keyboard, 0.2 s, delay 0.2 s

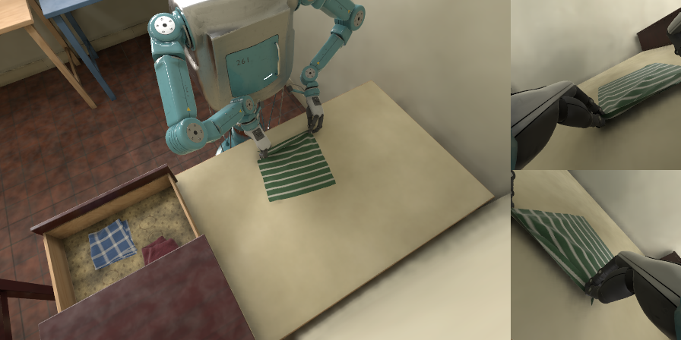R -3 974 590, 1 100 0, 56 0 -83, 0, tips 18 42 124, 24 48 125, 4 48 124. L 201 978 701, -12 87 -47, -45 37 81, 0, tips 14 -43 125, 23 -50 126, 3 -51 126. Base. Camera 1005, -3 89 46, 100 3 0

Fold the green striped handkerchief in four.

R> d2 r1 w1
